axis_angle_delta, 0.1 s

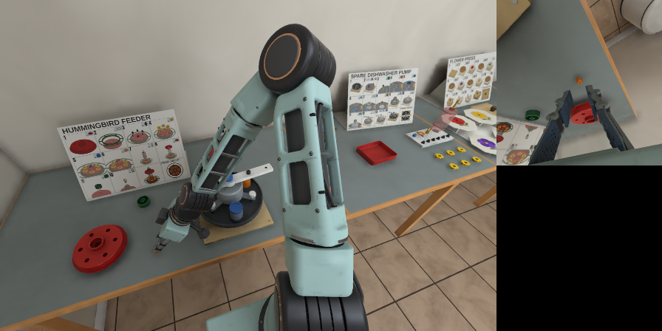R 378 279 78, 18 53 -83, -94 33 1, 31. Base. Camera -2 109 727, 67 -22 -71, -31 -95 0

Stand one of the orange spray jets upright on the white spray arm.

position: 0.2 0.6 0.5; rotation: -0.77 0.25 -0.58 8.6
base: 0.0 0.0 0.0
